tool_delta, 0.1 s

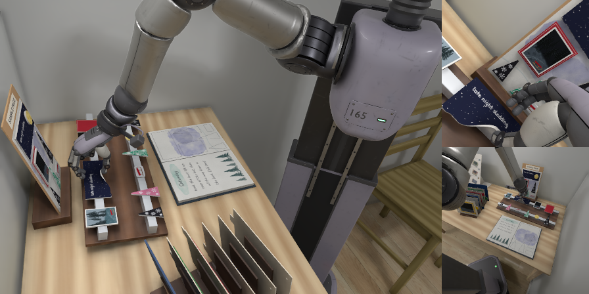R -237 545 578, 0 100 -1, -94 -1 -35, 33, tips 13 15 104, 20 62 105, 5 60 105, -8 34 52. Base. Camera 623, 7 61 79, 99 -11 0

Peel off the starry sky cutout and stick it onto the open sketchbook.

R500499500500500500504t500498500i500504500m500506500r500499504 B500500500
